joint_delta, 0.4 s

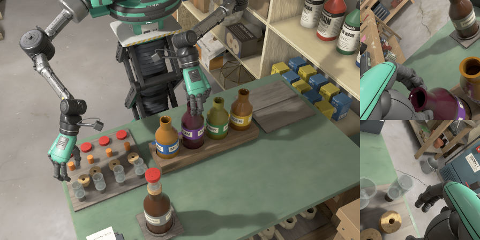R joints 50 62 -54 81 37 -69 70, 552 -493 83, -1 -1 -100, 66 -75 0, 48, tips 15 15 124, 24 79 125, 6 78 125, -10 40 66, -22 39 60. L joints 94 10 -93 75 -120 71 -115, 586 -61 219, -1 1 -100, -100 9 1, 30, tips 16 -24 124, 24 -68 126, 6 -69 125, -10 -43 56, -22 -42 51. Torso joints 340. Base. Camera 1367 -437 1043, -65 27 -71, 41 91 -3

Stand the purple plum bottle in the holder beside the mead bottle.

R499502500504500500502501t500500500i500500500m500500500r500501500l500500500 L488472476478481502507486t503473491i498515496m500513495r500500500l500500500 B500500500
